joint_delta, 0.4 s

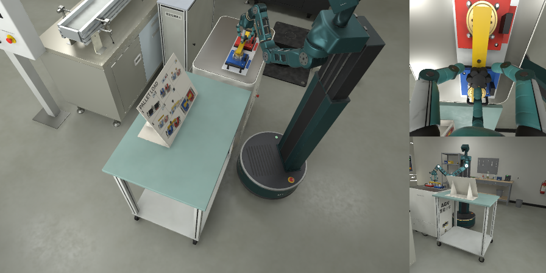R joints 75 47 87 12 -95 166, 247 -530 987, 0 -1 -100, -56 83 -1, 60, tips 0 -38 152, 34 19 152, -33 19 152. Torso joints 636. Base. Camera 781 945 2128, -12 -54 -83, -99 15 5

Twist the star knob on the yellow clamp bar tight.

R505505486503508495506t500497500i503502500m497502500 B500500500
